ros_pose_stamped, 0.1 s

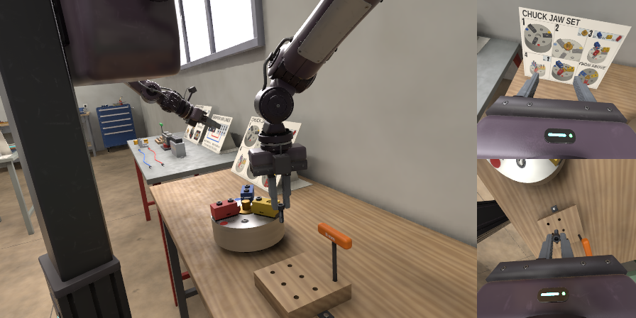R 243 -234 971, 0 0 -100, 82 -58 0, 15. L 541 373 1060, 81 -14 -57, -18 -98 0, 70. Base. Camera -198 -628 1232, 63 73 -26, 74 -67 -10
right_pose: {position: {x: 0.2429, y: -0.2342, z: 0.9710}, orientation: {x: 0.888, y: 0.460, z: -0.001, w: 0.001}}
right_gripper: {position: 0.0146}
left_pose: {position: {x: 0.5407, y: 0.3731, z: 1.0602}, orientation: {x: 0.883, y: -0.079, z: 0.461, w: 0.040}}
left_gripper: {position: 0.0699}
base: {forward: 0.0000, left: 0.0000, turn_left: 0.000}

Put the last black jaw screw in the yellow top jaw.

right_pose: {position: {x: 0.2746, y: -0.1929, z: 0.9735}, orientation: {x: 0.770, y: 0.638, z: -0.001, w: 0.001}}
right_gripper: {position: 0.0000}
left_pose: {position: {x: 0.5404, y: 0.3732, z: 1.0601}, orientation: {x: 0.883, y: -0.079, z: 0.461, w: 0.041}}
base: {forward: 0.0001, left: 0.0000, turn_left: 0.000}
